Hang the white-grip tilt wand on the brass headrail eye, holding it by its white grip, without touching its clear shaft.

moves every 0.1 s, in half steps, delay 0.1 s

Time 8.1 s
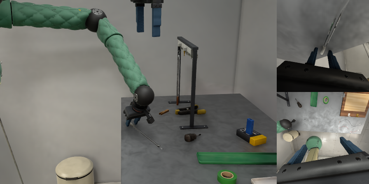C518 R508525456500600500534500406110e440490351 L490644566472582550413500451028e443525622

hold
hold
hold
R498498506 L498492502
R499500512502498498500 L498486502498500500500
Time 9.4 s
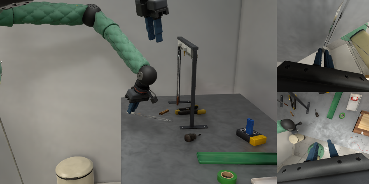C518 R516534487516597519556507418011e452487363 L489629570462591520427485433009e433520643

R518530600518476479500e546508546 L499476512476476496500
R518530602518478479500e548512548 L499478514474476494500
R518530604520478480500e550512554 L499480514474476494500
R518530602520478482500e548516554 L501482516474478494500
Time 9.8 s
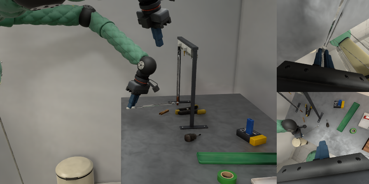C518 R521542510525590535571508430000e462488372 L490624573464593496440474425009e424522656

R518530600518478481500e548520554 L503482516475478492500
R518530600520478481500e549526560 L505482516475478490500
R518528602522478480500e547528560 L507482517475478488500
R518530602522478480500e547532564 L507484515475478488500
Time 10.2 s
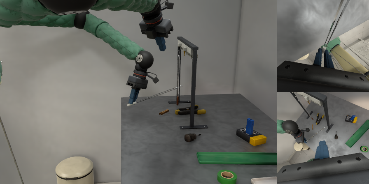C518 R525548529529582549581507442000e468491380 L491621576472593476449464422009e416524665

R518528600520478482500e547538566 L507484515477478486500
R516530602521478484500e547540570 L509482517477478486500
R516528598523480484500 L509482515479478486500
R517526594521482486500 L509484513481480486500
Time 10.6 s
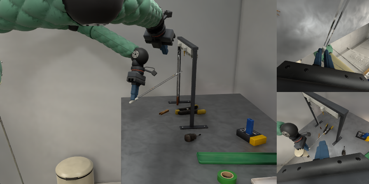C518 R530556553529568568591503458000e479499395 L494618580489588455459454421009e402530677

R515522583519484487500 L509484511485486487500
R512518571519486489500 L505488508489490489500
R510514555515488491500 L502490504494494494500
R505508539511492493500e519516544 L500494502498496498500
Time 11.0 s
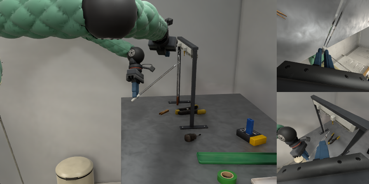C518 R533561568526558578595501468000e483505404 L495616582499585447462451422009e397532680

R502502524508496497500e513510533
R499500514504498498500e510510525
R498500506e508512521
Re507510517
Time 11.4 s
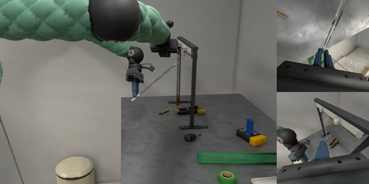C518 R534562573524553581596500471000e485507408 L496616582500585447463450421009e396533681

L498496500
hold
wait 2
R498498504 L500496500
R499498510502502500500 L502496500
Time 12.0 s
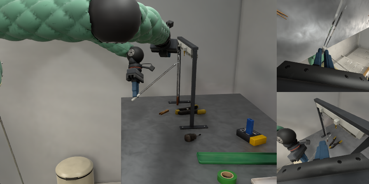C518 R534562573524553581596500471000e485508408 L496615582500585447463450421009e396533681

R504496522502508498500 L510492501e519504484
R511498537502516498500 L518490501e522504482
R518500554504522498500 L524486502e524506480
R523502560504526498500 L526488504498500500500e524512480
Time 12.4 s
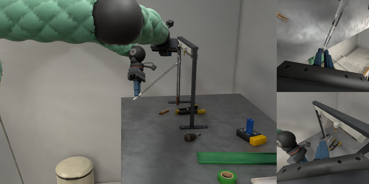C518 R536562578530552580594500465000e487511413 L498614582500585447463450421009e397532680

R527498566504528496500 L524486504e528506478
R525498564504528496500 L516488503e519506484
R522496556504526496500 L508488501
R516496547504522496500 L504492500
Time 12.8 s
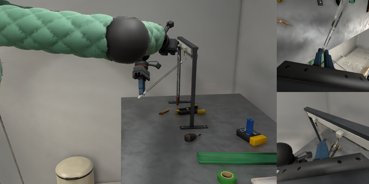C518 R542563591545549574585500448000e491524427 L504612583499584446463450422009e400531678

R513498535504516496500
R510498525502512498500
R507496515500508498500
R501496508500506498500
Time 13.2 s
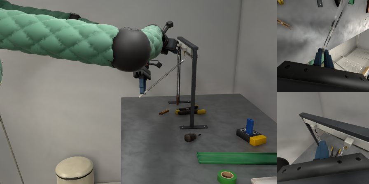C518 R546563600555547569578500437000e492531437 L505612583500584446463450422009e401531678

hold
R498498500
L498496498
R498496498
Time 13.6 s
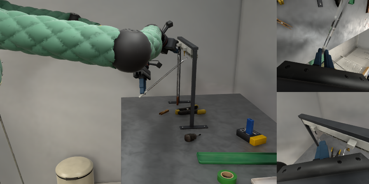C518 R547563601558546567576500435000e492532440 L505612583500584446463450422009e400531678

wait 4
R496496496
R496494494 L500498496
R496494496
L498496496
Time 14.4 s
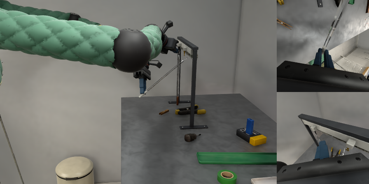C518 R547563601558546567576500435000e492531439 L505612582500584446463450422009e401531677

hold
hold
L496492500
L496486500502500500500
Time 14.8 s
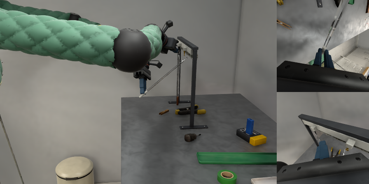C518 R547563601558546567576500435000e492531439 L505612582500584446463450422009e401531677

L496484500
L496484498
L496486498
L496490498
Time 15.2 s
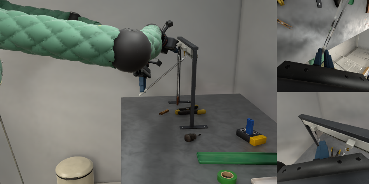C518 R546563601558546567576500435000e492531439 L505609582500585447463450422009e401530678

L496494498
L496496496
L494496496
L492496497
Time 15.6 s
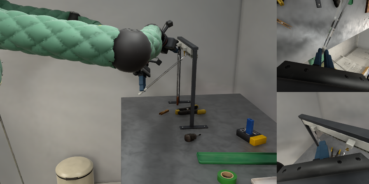C518 R546563601558546567576500435000e492531439 L504608582500585447463450422009e400529678

L492496497
L492498497
L490498497
L490500497
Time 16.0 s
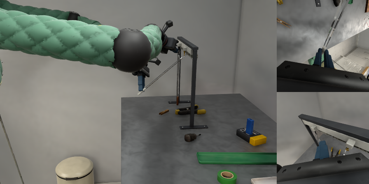C518 R546563601558546567576500435000e492531439 L503608582500585447463450422009e400529679

L492500497
L494498496
L498500496
L502504498500502496500
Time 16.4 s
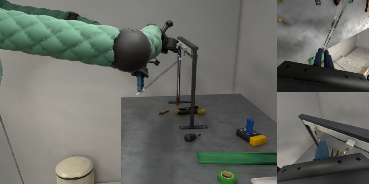C518 R546563601558546567576500435000e492531439 L502608582500585447463450422009e399530679

L512514499499502490500
L524526500499502482500e513526485
L538536501498502476500e511538483
L548540502498504472500e514546479
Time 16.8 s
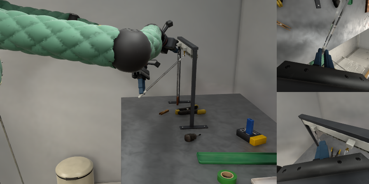C518 R546563601558546567576500435000e492532439 L505612582505584446458453422009e399532679

L556546500499504468500e514554475
L562542503499504466500e514556473
L564538503499504464500e517558469
L564534503499504466500e517560467
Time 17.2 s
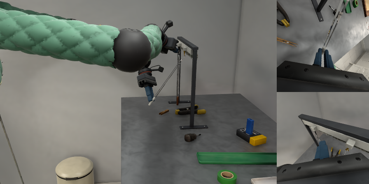C518 R547563601558546567576500435000e492531439 L517622582521580444446462425009e400541676

L566528503501504466500e521562462
L570526504501504466500e519564457
L572520502501504466500e522568452
L572516504501506466500e520570449
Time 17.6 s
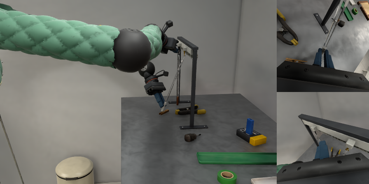C518 R547563601558546567576500435000e492531439 L532629583538572443435477428009e403551670

L568512503501506468500e520566447
L562506503500504470500
L550502502500502476500
L536500503501500482500
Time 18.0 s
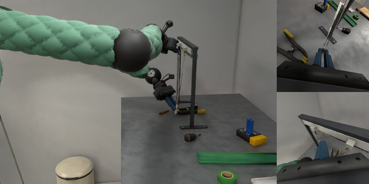C518 R547563601558546567576500435000e492532439 L549633584552561440428495431009e405565661

L520496502501500490500
L510496499500500494500
hold
hold
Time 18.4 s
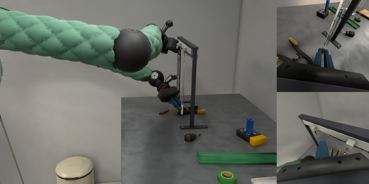C518 R546563601558546567576500435000e492532439 L553634584556557440427500431009e406568658

hold
hold
L498496500500500500533
hold
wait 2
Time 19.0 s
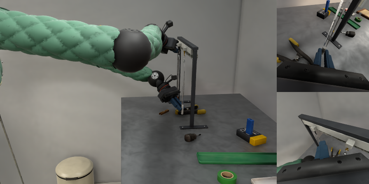C518 R547563601558546567576500435000e492532439 L553634584556557441427500431021e406568658

hold
hold
hold
R494496498 L496492502
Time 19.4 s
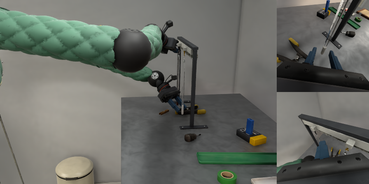C518 R547563601558546567576500435000e492532439 L553634584556557440427500431042e406568658

R491496493 L492490505
R481492484 L481482513
R472490476500500500540 L468472520
R461486467500500500540 L454464524e478484530
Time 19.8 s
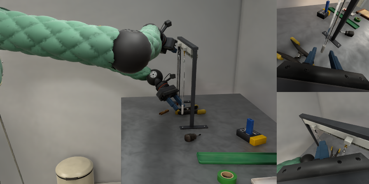C518 R543562598558546567576500435000e491531435 L550630587556557441428500431042e403566663

R453484460500500500540 L440462527500500500540
R447484456500500500540 L430460526500500500540
R448484454500500500540 L426464520500502500540
R449484458500500500540 L428468516500502500540e459486537
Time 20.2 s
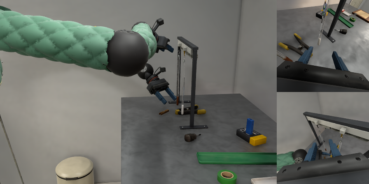C518 R533559588558546567576500435059e489531425 L536623593557557441427500431083e392559675

R455486460500500500540 L433474511500500500527
R465490467500500500531 L445480506
R474492476 L460484501
R485494487 L474490500
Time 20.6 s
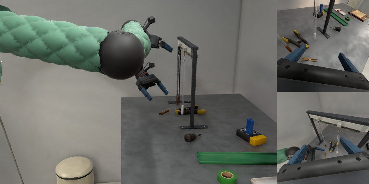C518 R525557582558546567576499435110e488531419 L525619595557557441428501431110e384555682

R491496493 L486494499
hold
hold
hold
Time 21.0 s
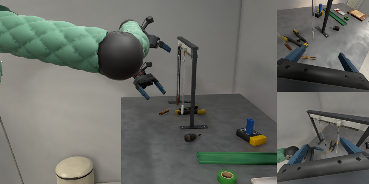C518 R524557581558546567576500435110e487531417 L523619595557557441427500431110e382554684

hold
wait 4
L496496498
hold
hold
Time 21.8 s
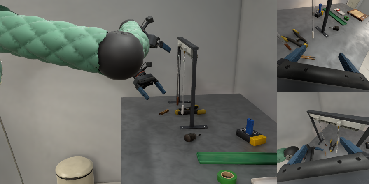C518 R524557581558546567576500435110e487531417 L522618595556557441427500431110e382554684

L498496498
hold
hold
hold
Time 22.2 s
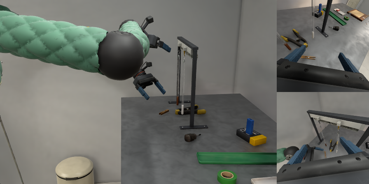C518 R524556581558546567576500435110e487531417 L522618595556557441427500431110e382554684

hold
hold
hold
hold
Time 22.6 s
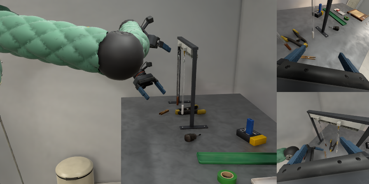C518 R524556581558546567576500435110e487531417 L522618595556557441427500431110e382554684

done
